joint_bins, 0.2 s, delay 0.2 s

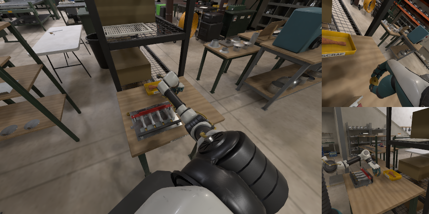R joints 24 35 76 -2 -86 65, 470 -585 111, 1 0 -100, 24 -97 1, 18, tips 16 30 124, 23 62 125, 5 64 125, -10 41 57, -22 42 51. Torso joints 440. Base. Head -42 47. Camera 51 -60 682, 50 -46 -73, -67 -74 0

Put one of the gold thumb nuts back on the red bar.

129 117 133 113 108 150 8 128 128 128 128 128 128 128 128 128 128 128 128 128 128 128 128 128 128 128 128 128
